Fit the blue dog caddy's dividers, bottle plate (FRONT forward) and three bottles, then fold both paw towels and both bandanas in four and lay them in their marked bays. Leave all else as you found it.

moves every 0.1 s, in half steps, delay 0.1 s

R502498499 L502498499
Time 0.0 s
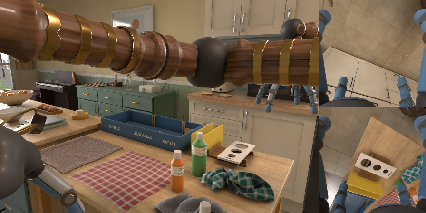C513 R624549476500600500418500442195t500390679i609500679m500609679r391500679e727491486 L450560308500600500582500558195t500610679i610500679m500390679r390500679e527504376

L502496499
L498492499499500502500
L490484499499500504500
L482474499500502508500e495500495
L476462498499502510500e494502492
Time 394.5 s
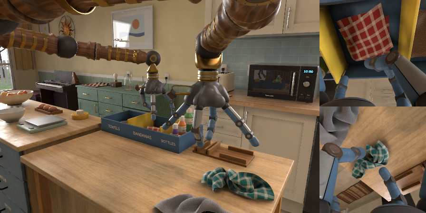C513 R535564421500600500553500585047t500467679i643500661m500533679r355500658e525472319 L491574547501600495400501497075t500490664i625500671m500395679r448500679e387489529

L458464454500490500500
L452472448499488502500e460486525
L450476445499488502500e459484522
L448478445500488500500e461492521
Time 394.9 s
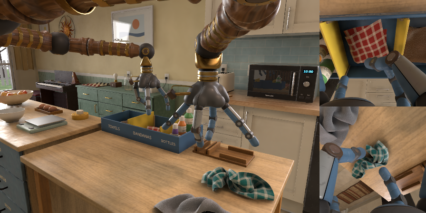C513 R535564422500600500553500585047t500467679i643500661m500533679r355500658e525472319 L482567537501600497401500488075t500490664i625500671m500395679r448500679e375486536

L449478443499488502500e462492517
L449480443499488502500e467494514
L450480445499488502500e470490513
L448480445499488502500
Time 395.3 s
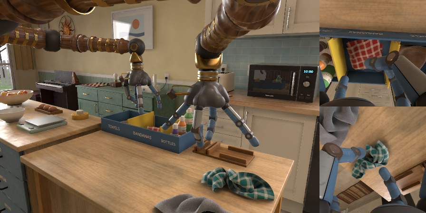C513 R535564422500600500553500585047t500467679i643500661m500533679r355500658e525472319 L471562525501600498402501479075t500490664i625500671m500395679r448500679e366483541

L449480443499488502500
L449478443499486502500
L450478445499486502500e480490507
L452480446500488500500e480486507
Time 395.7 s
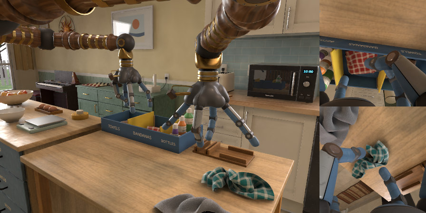C513 R535564422500600500553500585047t500467679i643500661m500533679r355500658e525472319 L461558513501600499405501469075t500490664i625500671m500395679r448500679e359481543

L455482451500490500500
L460484456499492502500
L471488468499494502500
L482492481499496502500
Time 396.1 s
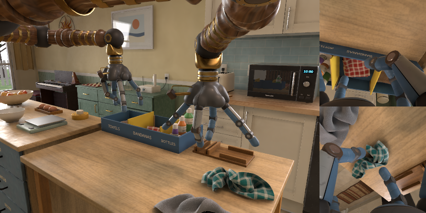C513 R535564421500600500553500585047t500467679i643500661m500533679r355500658e525472319 L452554503501600500407501463075t500490664i625500671m500395679r448500679e355479544

hold
L496498499
hold
hold
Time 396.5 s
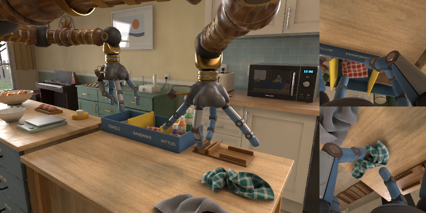C513 R535564422500600500553500585047t500467679i643500661m500533679r355500658e525472319 L451553501500600500408500462075t500490664i625500671m500395679r448500679e355479544

R498500499500504500500t500505500i503500497m500495500
R498502499500508500500
R501506498500516500500m500495500
R504510499501522498500t500502499m500496498
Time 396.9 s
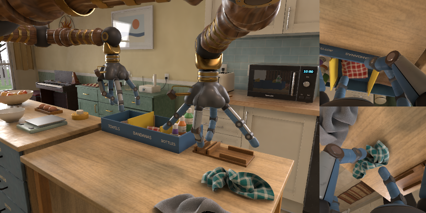C513 R535564422500600500557500582039t500471679i642500661m500530679r355500658e525473319 L451553501500600500408500462075t500490664i625500671m500395679r448500679e355479544

R504514499501526498500t500509496i502500499m500486494r505500504
R504514499500530500500t500501499i504500496m500497499r500501500
R507514498500532500500t500506497i502500498m500490496r503500503
R507516498500532500500t500497503i504500497m500506504r497500498
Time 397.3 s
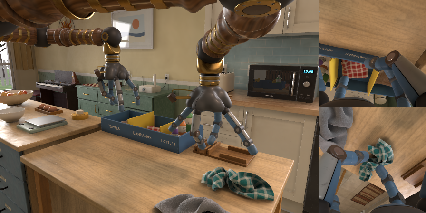C513 R537568421500600500573500568026t500476676i643500660m500521676r356500659e525476319 L451553501500600500408500462075t500490664i625500671m500395679r448500679e355479544

R507516498500532500500t500501500i501500500m500498499r500499500
R507514498500532500500t500506497i495500504m500491495r504500503
R504514499501532498500t500498501i500500499m500504502r499500499e502510507
R504516499501532498500i502500498e502510507
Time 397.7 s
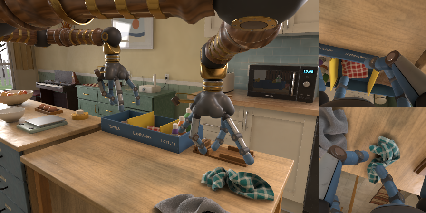C513 R539572421500600500588500548018t500479675i642500661m500517674r358500661e525479320 L451553501500600500408500462075t500490664i625500671m500395679r448500679e355479544

R507516498500530500500e502514507
R507516498500530500500
R506514500501532498500
R504514499501532498500
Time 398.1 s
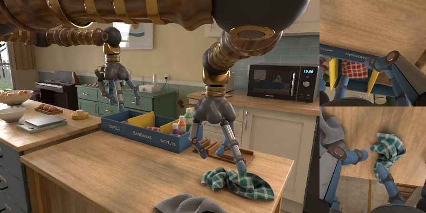C513 R541576421500600500597500525033t500474679i646500658m500526679r355500658e525483320 L451553501500600500408500462075t500490664i625500671m500395679r448500679e355479544

R505516497500532500500
R507516498500532500500
R504516499500530500500e501514504
R502518499500528500500e502514509
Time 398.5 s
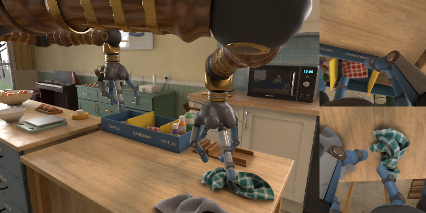C513 R543580420500600500600500501033t500473679i646500658m500526679r355500658e525486320 L451553501500600500408500462075t500490664i625500671m500395679r448500679e355479544

R502520499501520498500e500516506
R502524499501512498500
R502524499500508500500
R500524500500506500500
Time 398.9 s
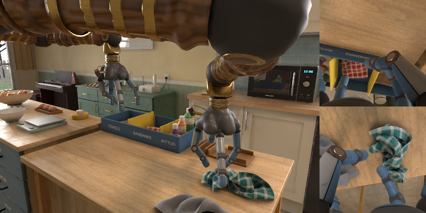C513 R544585420500600500599500487033t500473679i646500658m500526679r355500658e525490321 L451553501500600500408500462075t500490664i625500671m500395679r448500679e355479544

R499524502501506498500
R500524500501508498500
R498522499500508500500
R498520499500506500500
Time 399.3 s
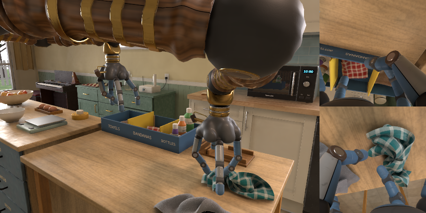C513 R545590421500600500598500482033t500473679i646500658m500526679r355500658e524493321 L451553501500600500408500462075t500490664i625500671m500395679r448500679e355479544

R498512499
R498506499501502498500e503498505
Re503498505
hold
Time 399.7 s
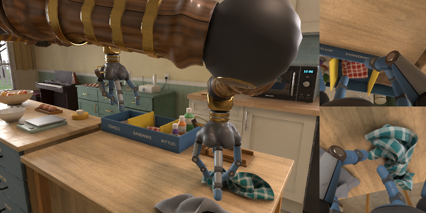C513 R545594420500600500598500479033t500473679i646500658m500526679r355500658e524495322 L451553501500600500408500462075t500490664i625500671m500395679r448500679e355479544

hold
R498500499
R498502499
R498506499
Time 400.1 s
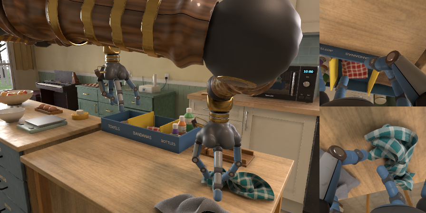C513 R545594420500600500598500479033t500473679i646500658m500526679r355500658e524495322 L451553501500600500408500462075t500490664i625500671m500395679r448500679e355479544

R496510499
R496514499
R496516499
R496518499
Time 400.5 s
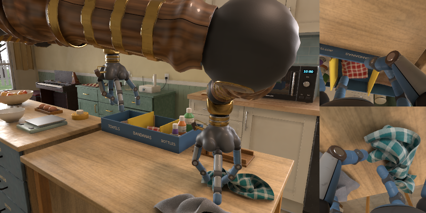C513 R545598420500600500598500479033t500473679i646500658m500526679r355500658e524497322 L451553501500600500408500462075t500490664i625500671m500395679r448500679e355479544

R498516499500500500500
R498512499
R496510499
R496510499
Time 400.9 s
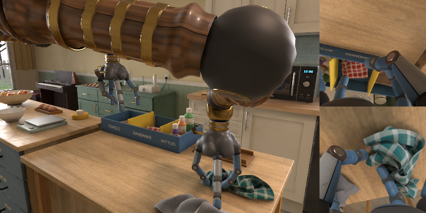C513 R545601420500600500598500479033t500473679i646500658m500526679r354500658e524500322 L451553501500600500408500462075t500490664i625500671m500395679r448500679e355479544

R498508499
R498506501
R498504501
R496502499
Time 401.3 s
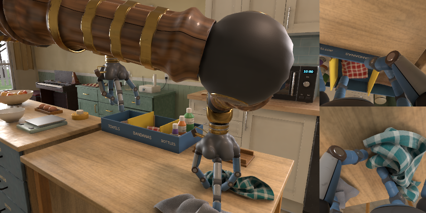C513 R545603420500600500598500479033t500473679i646500658m500526679r354500658e524501323 L451553501500600500408500462075t500490664i625500671m500395679r448500679e355479544

R496502499
R498500499e504498509
R498498499
hold
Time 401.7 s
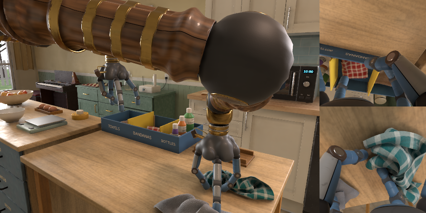C513 R545603420500600500598500479033t500473679i646500658m500526679r354500658e524500323 L451553501500600500408500462075t500490664i625500671m500395679r448500679e355479544

hold
hold
Rt500509501m500493500
Rt500511500
Rt500511499m500493499
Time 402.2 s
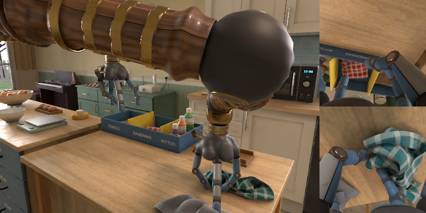C513 R545604420500600500598500479022t500480680i646500658m500522679r354500658e524500323 L451553501500600500408500462075t500490664i625500671m500395679r448500679e355479544

Rt500515495m500491497
Rt500516494m500490497
Rt500514494m500490497
Rm500490496
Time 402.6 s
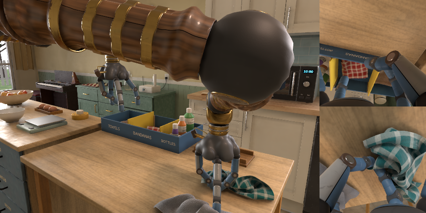C513 R545604420500600500598500479000t500495675i646500658m500514678r354500658e524500323 L451553501500600500408500462075t500490664i625500671m500395679r448500679e355479544

Rm500489495
Rm500488494
hold
Rm500487493
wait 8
R498496499
R496494499
R497490497
R497486497
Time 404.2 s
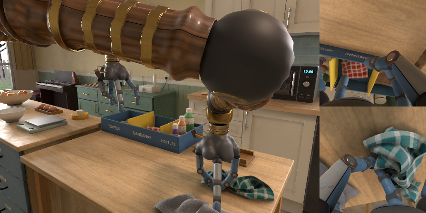C513 R545603420500600500598500479000t500495676i646500658m500514678r354500658e524500322 L451553501500600500408500462075t500490664i625500671m500395679r448500679e355479544

R495482497
R495480495
R495480495
R495480495
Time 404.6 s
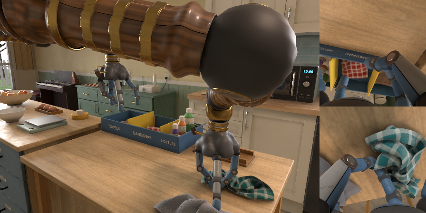C513 R544600419500600500598500479000t500495676i646500658m500514678r354500658e523498321 L451553501500600500408500462075t500490664i625500671m500395679r448500679e355479544

R497480495
R497480495
R495482495
R495480495e502486499
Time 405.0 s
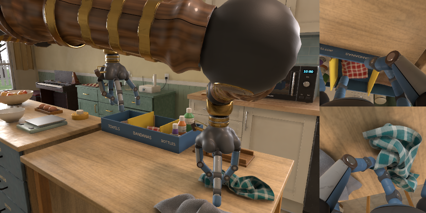C513 R544596418500600500598500479000t500495676i646500658m500514678r354500658e523497320 L451553501500600500408500462075t500490664i625500671m500395679r448500679e355479544

R498476493500498500500e504482501
R500474492500494500500
R501472490500494500500
R501470488500494500500
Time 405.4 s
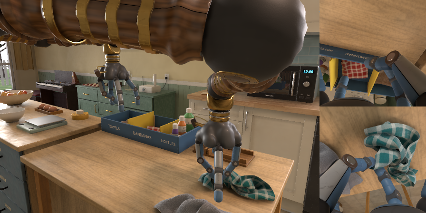C513 R544591417500600500598500481000t500495676i646500658m500514678r354500658e523492317 L451553501500600500408500462075t500490664i625500671m500395679r448500679e355479544

R501470488500494500500
R501472488500492500500
R503474488500494500500
R503472488500494500500
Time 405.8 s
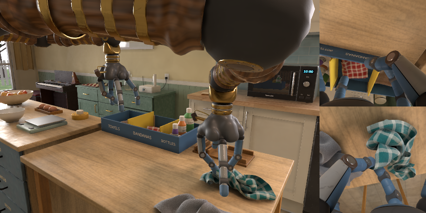C513 R545585414500600500599500486000t500495676i646500658m500514678r354500658e522489314 L451553501500600500408500462075t500490664i625500671m500395679r448500679e355479544

R501472488499494502500e501476496
R502472486500494500500e501480498
R502472486500494500500e499484496
R501472488500492500500
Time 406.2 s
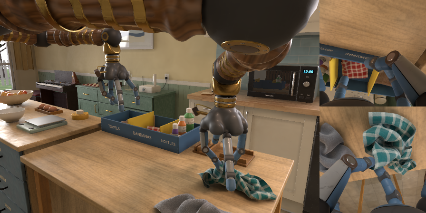C513 R546579411500600500600500491000t500495676i646500658m500514678r354500658e522484312 L451553501500600500408500462075t500490664i625500671m500395679r448500679e355479544

R503474490500494500500
R502478492500496500500
R500484494
R497490495498498499500
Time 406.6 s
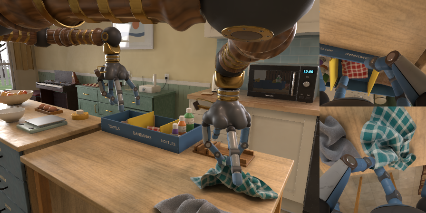C513 R547575409500600501600500495000t500495676i646500658m500514678r354500658e521481310 L451553501500600500408500462075t500490664i625500671m500395679r448500679e355479544

R497494497
hold
hold
hold
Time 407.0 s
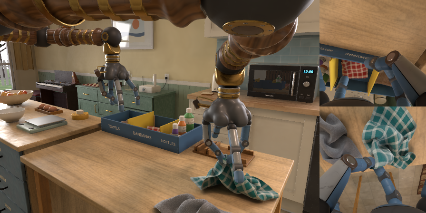C513 R547574409500600500600500496000t500495676i646500658m500514678r354500658e521481310 L451553501500600500408500462075t500490664i625500671m500395679r448500679e355479544

hold
hold
hold
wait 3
B500496500
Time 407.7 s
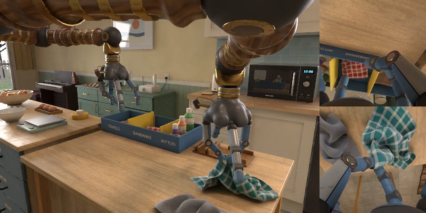C513 R547574409500600500600500496000t500495676i646500658m500514678r354500658e521481310 L451553501500600500408500462075t500490664i625500671m500395679r448500679e355479544

B500485500
B500471500
R503502495502500501500 B500463501
R506504491 B500461501
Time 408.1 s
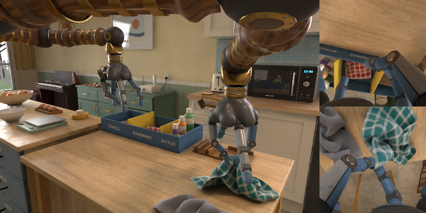C513 R555573403500600500600500496000t500495676i646500658m500514678r354500658e529481304 L458553496500600500408500461075t500490664i625500671m500395679r448500679e363479538

B500467500
B500479500
hold
hold
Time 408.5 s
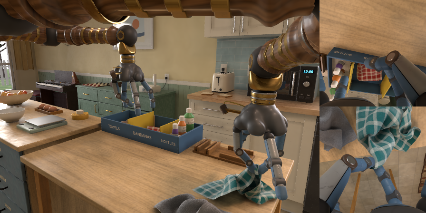C513 R565575395499600501600501496000t500495676i646500658m500514678r354500658e537481297 L468553488499600501408500462075t500490664i625500671m500395679r448500679e371479532

hold
hold
hold
hold
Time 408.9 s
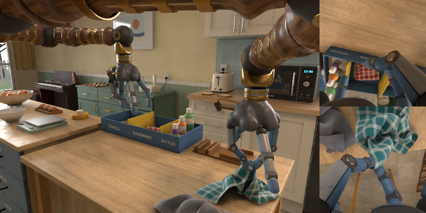C513 R562574398500600500600500496000t500495676i646500658m500514678r354500658e536481298 L466553490500600500408500461075t500490664i625500671m500395679r448500679e371479532

hold
hold
hold
hold
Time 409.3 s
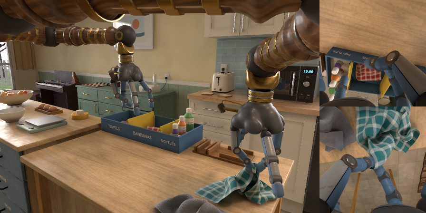C513 R563574397500600500600500496000t500495676i646500658m500514678r354500658e537481298 L466553489500600500408500461075t500490664i625500671m500395679r448500679e371479532

hold
Lt500509507i502500499r491500502
Lt500548522i510500495m500498500r461500504
Lt500595521i517500490m500496500r424500490
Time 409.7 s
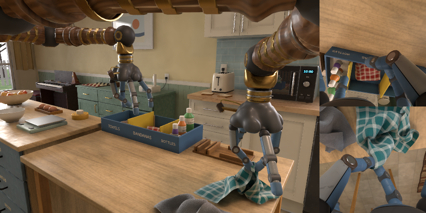C513 R563574397500600500600500496000t500495676i646500658m500514678r354500658e537481298 L466553489500600500408500461089t500504674i628500670m500395679r436500682e371479532

Lt500598509i514500491m500495500r419500477
Lt500567496i509500493
Lt500532492i507500495r477500486
Lt500515494r491500493
